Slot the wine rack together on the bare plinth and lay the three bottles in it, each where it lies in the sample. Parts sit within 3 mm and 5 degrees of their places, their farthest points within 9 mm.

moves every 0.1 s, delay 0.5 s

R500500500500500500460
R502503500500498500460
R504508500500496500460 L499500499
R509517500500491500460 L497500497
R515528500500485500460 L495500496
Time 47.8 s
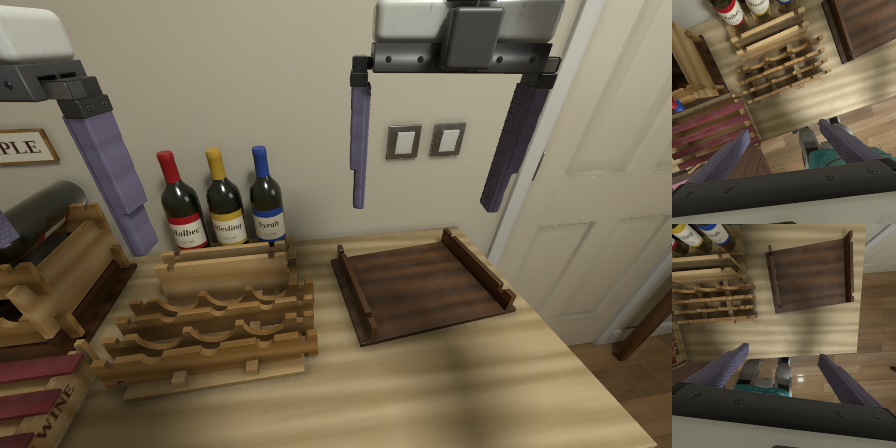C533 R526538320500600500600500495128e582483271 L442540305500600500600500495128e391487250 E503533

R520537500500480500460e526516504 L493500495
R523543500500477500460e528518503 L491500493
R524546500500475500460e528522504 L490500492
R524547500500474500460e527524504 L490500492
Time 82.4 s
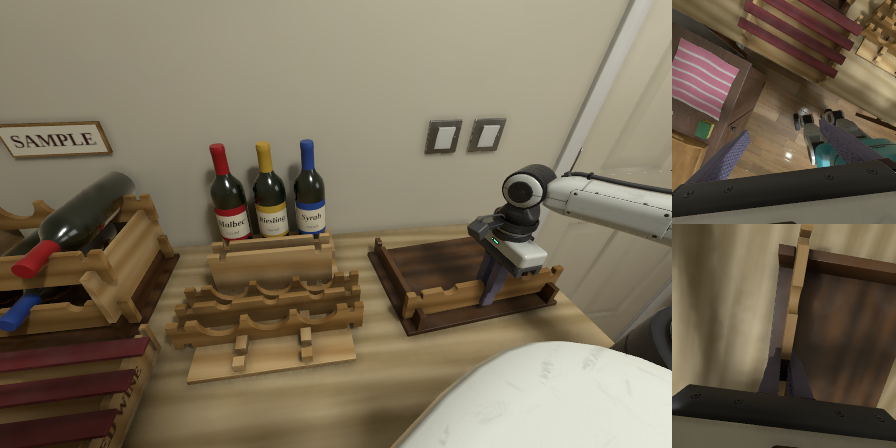C534 R581619357500600500477500597012e623544295 L406541225500600500573500568128e410493153 E457534

R500500500
hold
hold
hold
R500500500500500500516
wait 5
R500499500
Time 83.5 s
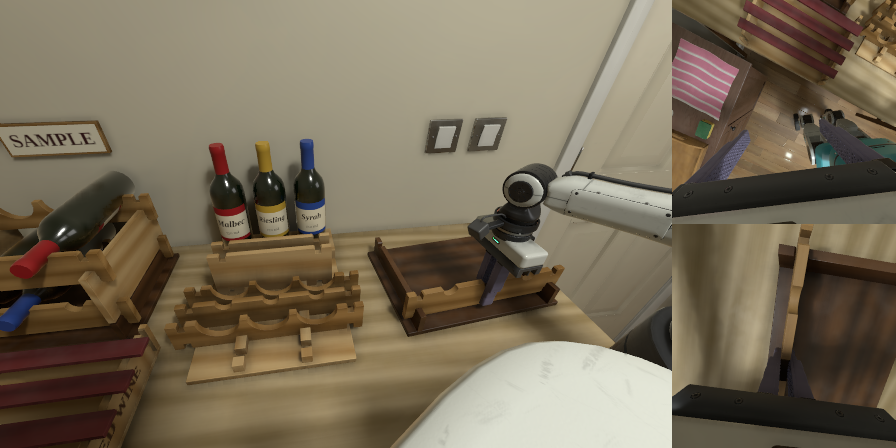C534 R581619356500600500477500597012e623544295 L405540225500600500573500568128e410493152 E457534

R500496500
R500490500
R500481500
R497473500
R490470500
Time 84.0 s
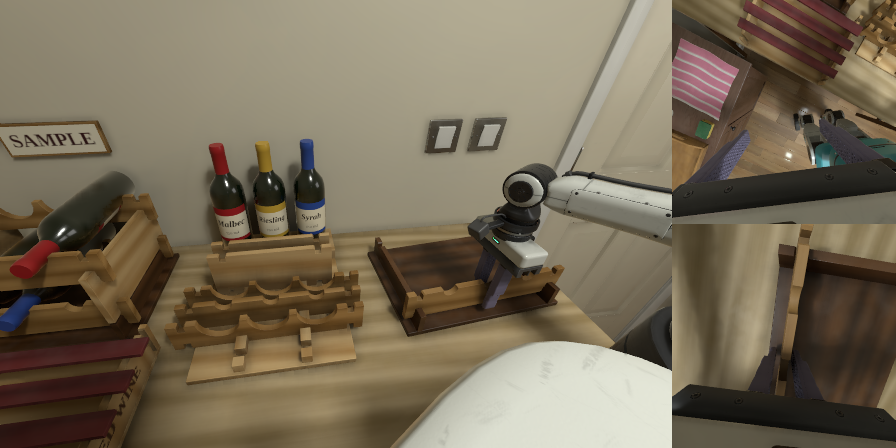C534 R581619356500600500477500597028e623544295 L405540225500600500573500568128e410493152 E457534

R481472500
R470477500e491501521
R461482501
R454486501
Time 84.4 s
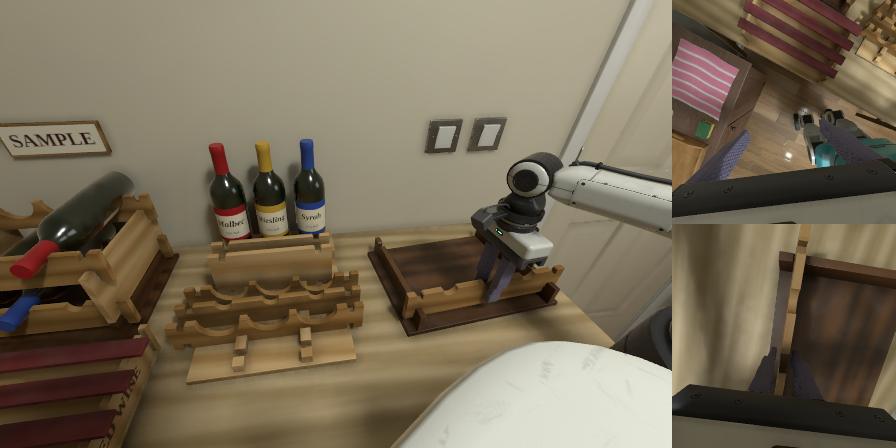C534 R581613356500600500477500597028e623544294 L405540225500600500573500568128e410493152 E457534

R451489500
R450491500
R449494501500501501500
R449498501500502501500
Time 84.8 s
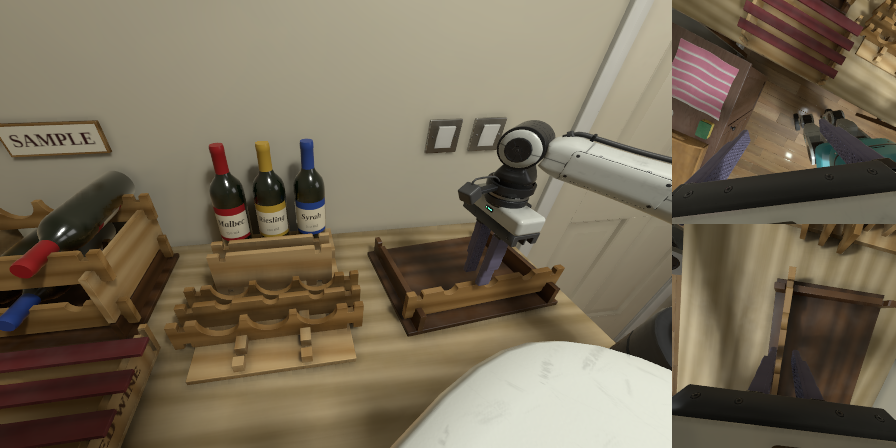C534 R573602356500600500477500597028e621543300 L405540225500600500573500568128e410493152 E457534

R449501501500503501500
R449503502500503500500
R449504502500503500500
R448505502500503501500e460494526
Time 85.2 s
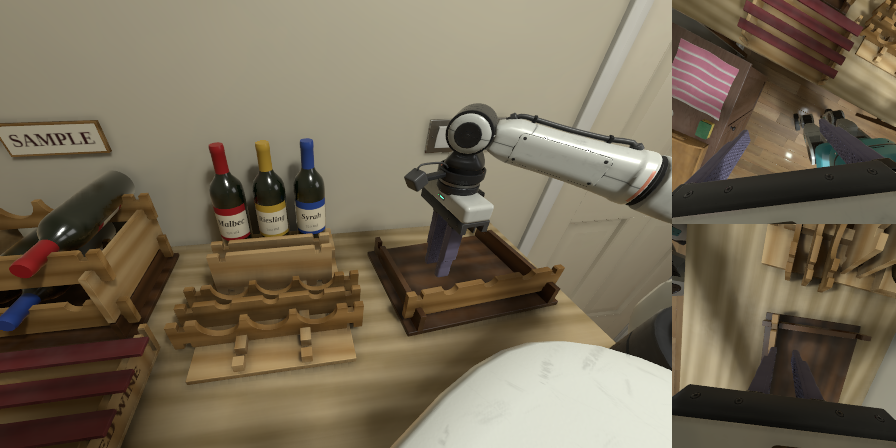C534 R549596356501600500477500597028e613541315 L405540225500600500573500568128e410493152 E457534

R448505502e458493523
R449505503501501501500
R450505503
R449505503
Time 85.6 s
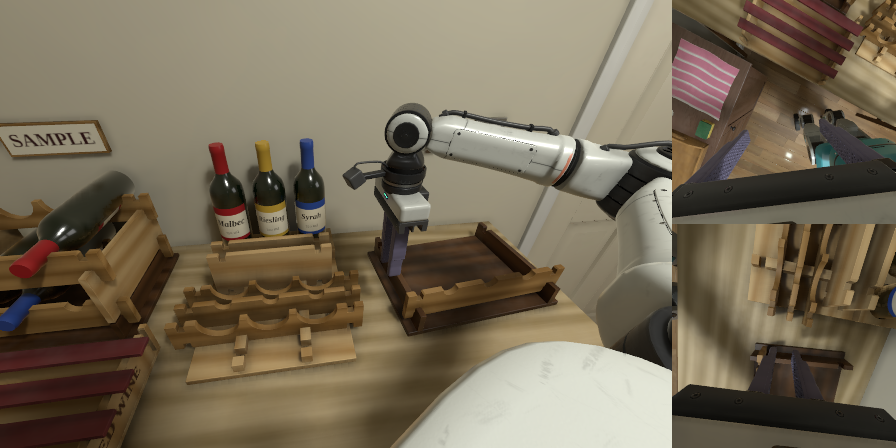C534 R526597357501600500481500598028e598539329 L405540225500600500573500568128e410493152 E457534

R449505503
R450505502
R454506502500501500500
R461507502
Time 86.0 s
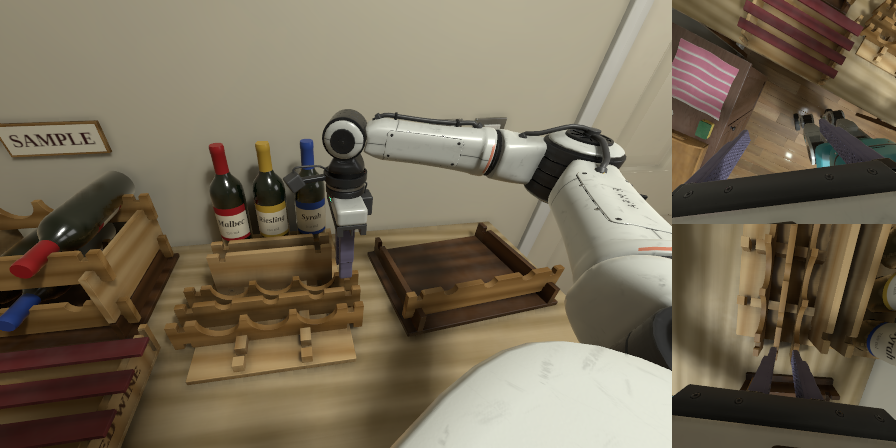C534 R504599358500600500484500599028e579537340 L405540225500600500573500568128e410493152 E457534

R470506502e474499499
R482505501
R492503501501500501500
R498502501
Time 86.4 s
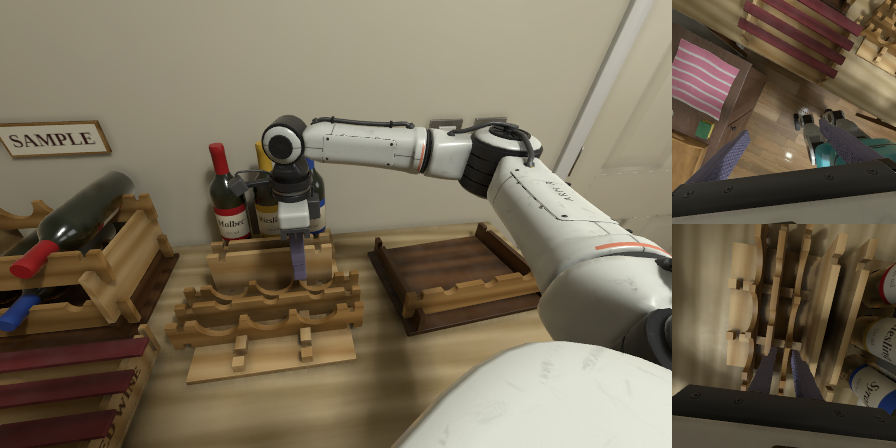C534 R481602359500600500484500599028e558537345 L405540225500600500573500568128e410493152 E457534

R500501500
hold
hold
R500504500
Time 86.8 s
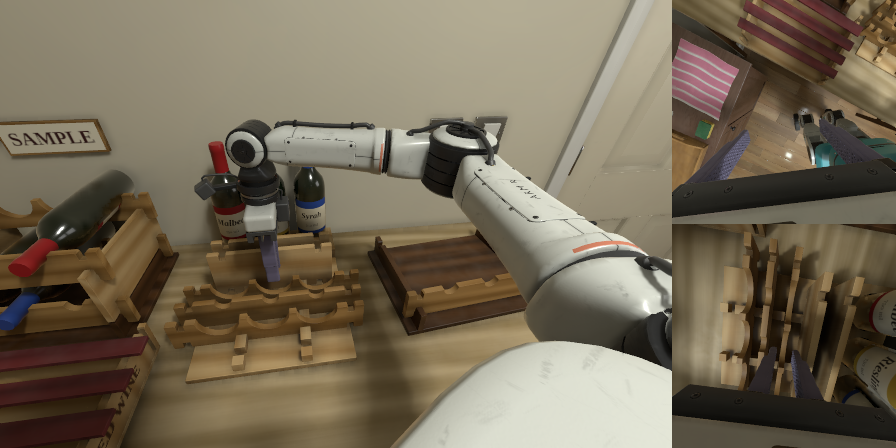C534 R471603359501600500485500599028e544537345 L405540225500600500573500568128e410493152 E457534

R500508500
R500515500
R500522499
R500526499
R500526500
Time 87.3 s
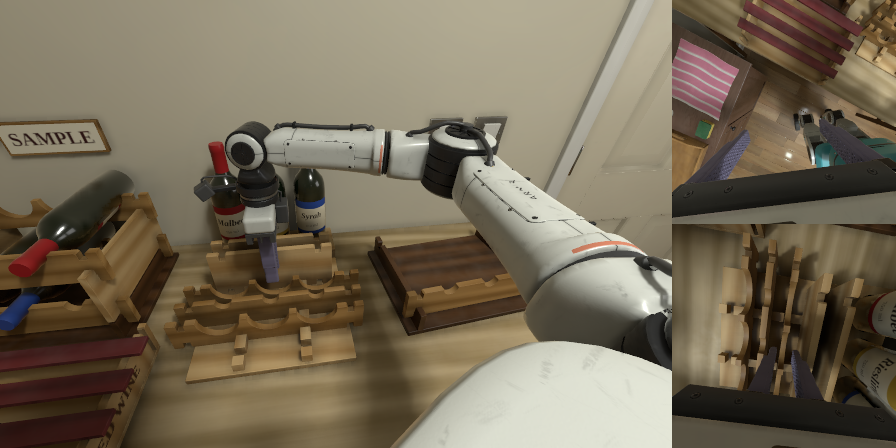C534 R470604359500600500485500599028e544537345 L405540225500600500573500568128e410493152 E457534

R500523501
R500519500
R499513500
R500508500
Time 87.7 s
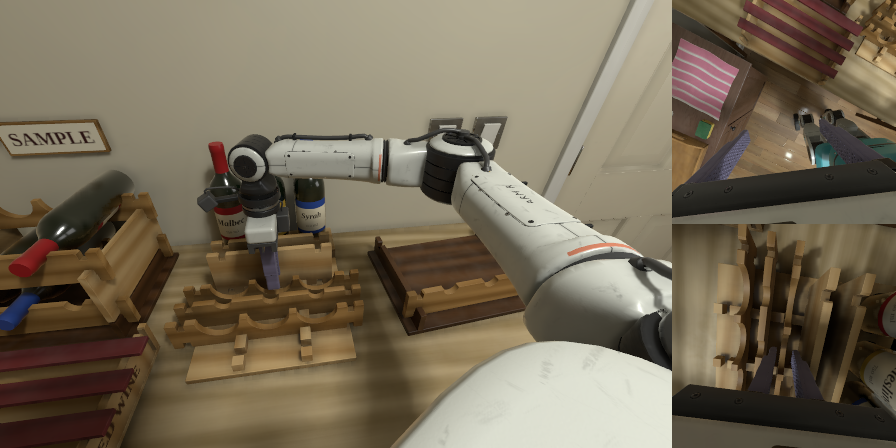C534 R470609359500600500485500599028e544540345 L405540225500600500573500568128e410493152 E457534

hold
hold
R500500500500500500472
hold
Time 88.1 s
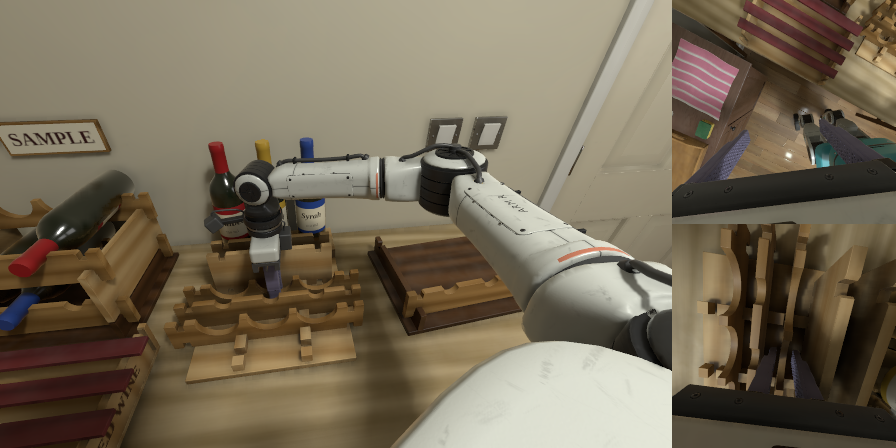C534 R470620359500600500485500599028e543545345 L405540225500600500573500568128e410493152 E457534

hold
hold
hold
hold
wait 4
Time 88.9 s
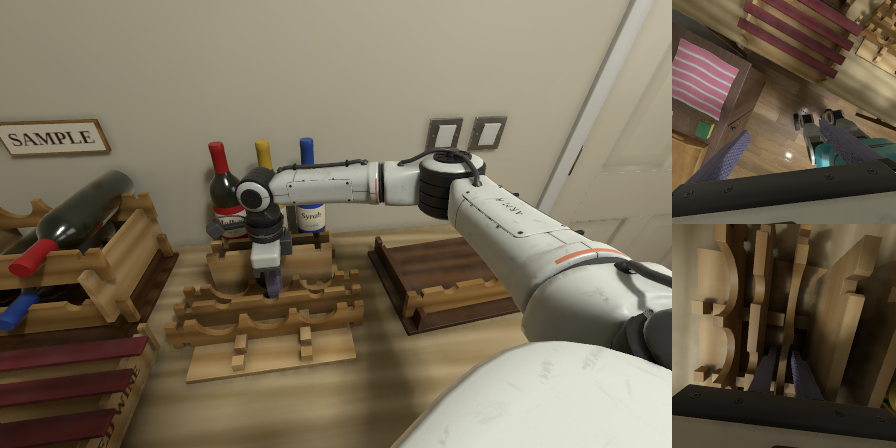C534 R470622359500600500485500599028e543546345 L405540225500600500573500568128e410493152 E457534

R500495500
R500490500
R500481500e500487501
R500474500e502485500
R500471500
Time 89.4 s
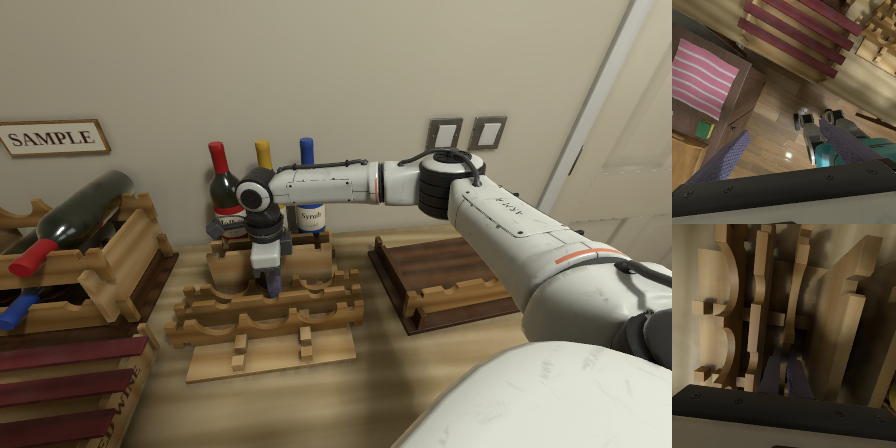C534 R470622359500600500485500599012e543546345 L405540225500600500573500568128e410493152 E457534

R500473500
R500480500
R500486500
R500493500
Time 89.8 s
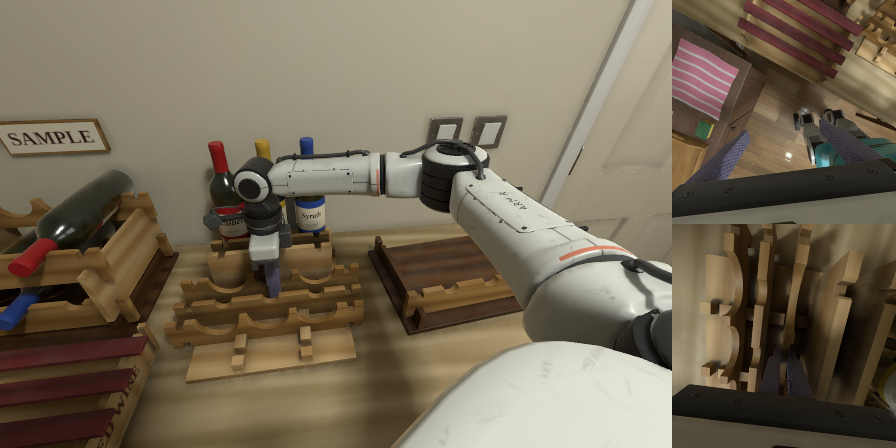C534 R470618359500600500485500599012e544543345 L405540225500600500573500568128e410493152 E457534

hold
hold
hold
R505500500
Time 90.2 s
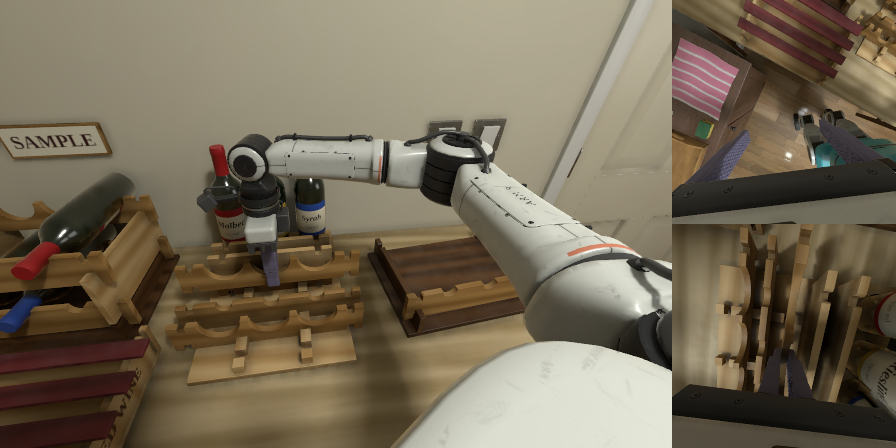C534 R470608359500600501485499599012e544540345 L405541225500600500573500568128e410494152 E457534

R512500501
R523499503
R533498503
R543498504
R549499505
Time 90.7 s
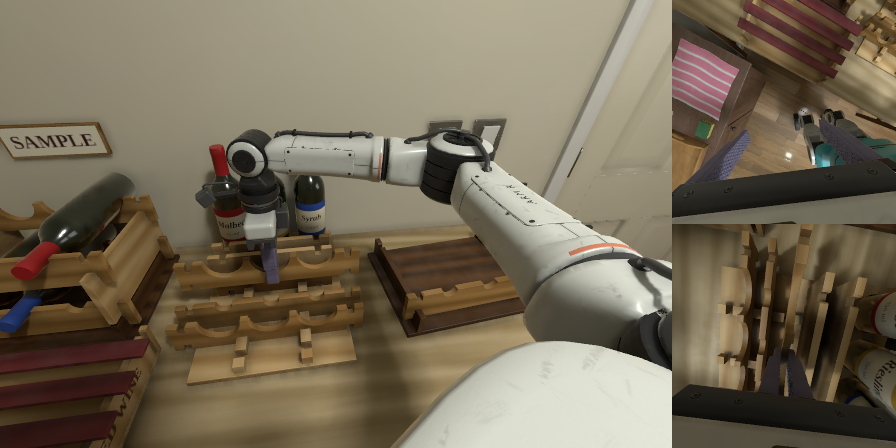C534 R470607359500600500485500599012e544539345 L405541225500600500573500568128e410494152 E457534

R551499505
R551498505
R551498506500499499500
R551499506500498499500
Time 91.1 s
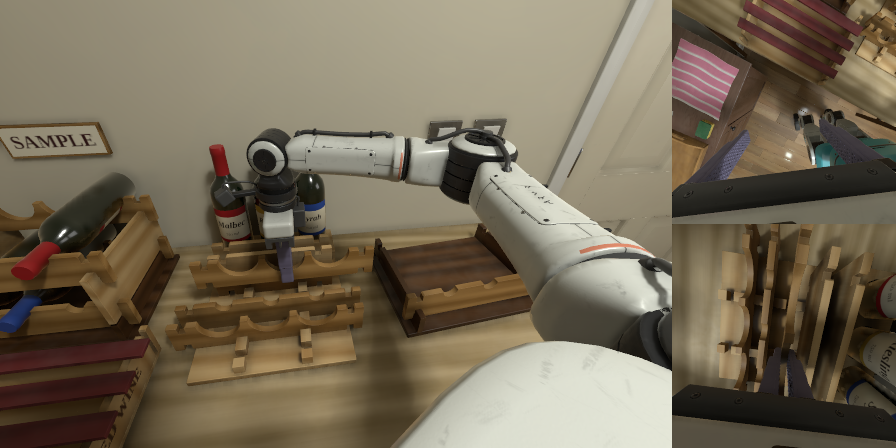C534 R479606360500600501485499599012e553540345 L405541225500600500573500568128e410494152 E457534

R551499506499498499500
R551499507499497500500
R550500509500497500500
R549500512500497499500
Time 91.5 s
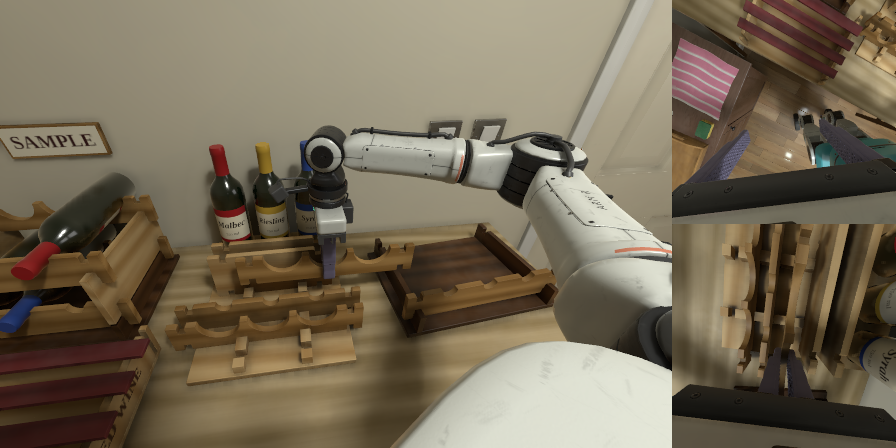C534 R498606362499600501485499599012e574540342 L405541225500600500573500568128e410494152 E457534

R545500518500498499500
R540500525500498499500
R536500533
R534500538
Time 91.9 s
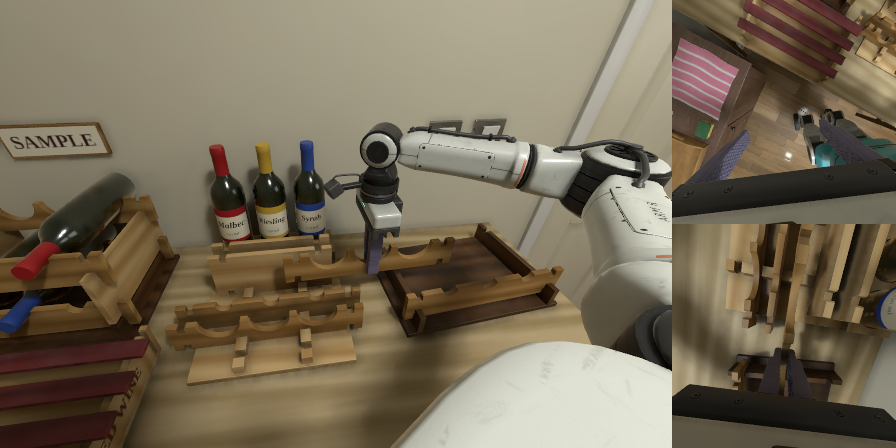C534 R524606366500600500481500598012e592540333 L405541225500600500573500568128e410494152 E457534

R532500540
R531500540
R530501539
R528502537
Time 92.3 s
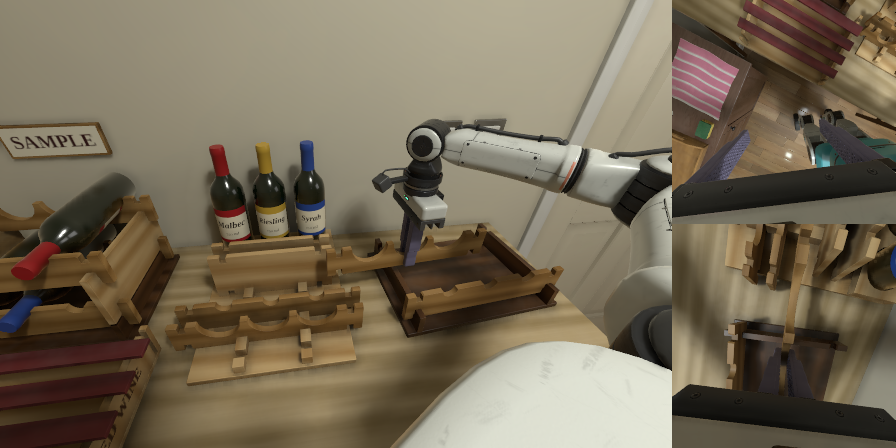C534 R544606374500600500478500597012e602540326 L405541225500600500573500568128e410494152 E457534

R522505530
R516507522
R509506513
R503505506
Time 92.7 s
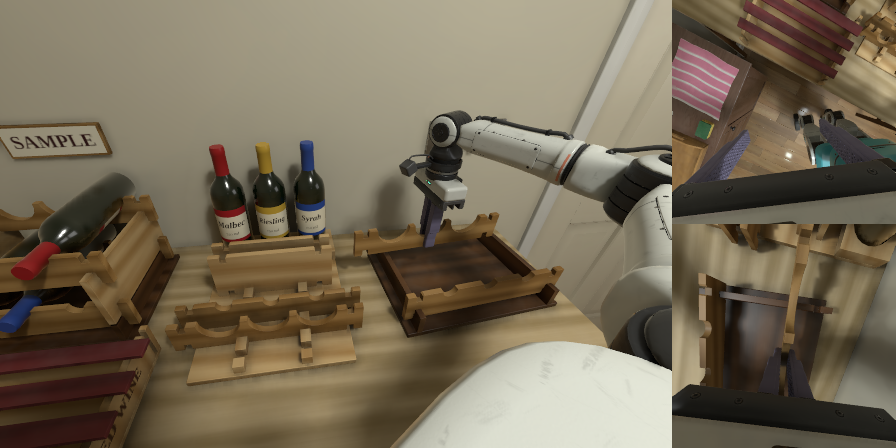C534 R556606388500600499477501597012e599541328 L405541225500600500573500568128e410494152 E457534

hold
hold
hold
hold
